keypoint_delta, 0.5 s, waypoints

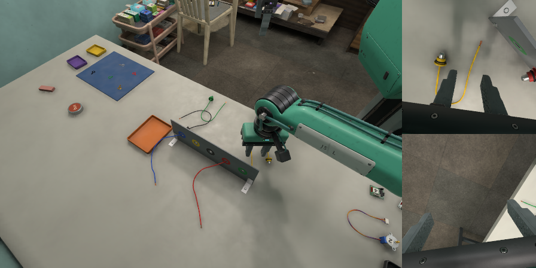R 201 364 716, 0 100 0, -3 0 -100, 110. L 159 543 304, -1 100 0, -100 -1 0, 36. Camera 589, -1 82 57, 100 1 0

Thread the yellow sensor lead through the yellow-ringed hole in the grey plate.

R500500500500500500500500500 L499536516526501503476501499
